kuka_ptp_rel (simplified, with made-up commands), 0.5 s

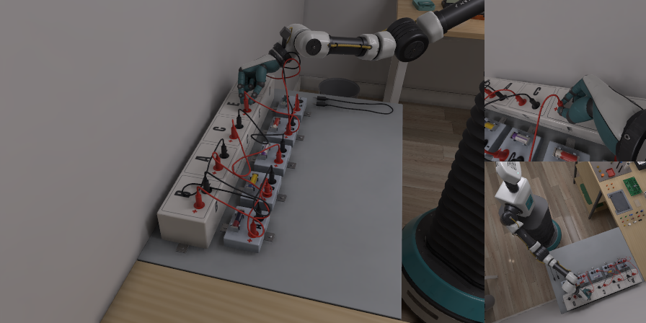R joints 57 23 46 23 -46 47, 746 -448 936, 54 44 -72, 64 -77 2, 0, tips 16 36 124, 16 57 126, 6 46 62, -10 43 56, -22 41 51. Torso joints 314. Base. Camera 1333 447 1576, -42 -66 -63, -84 55 -2

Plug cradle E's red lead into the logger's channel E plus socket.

PTP_REL {A1 -6.23, A2 -6.14, A3 5.30, A4 -33.44, A5 2.35, A6 35.83}
SET_thumb({thumb_x 0.1, thumb_y 2.0, thumb_z -1.9})
SET_index({index_x -0.2, index_y -1.0, index_z -1.0})
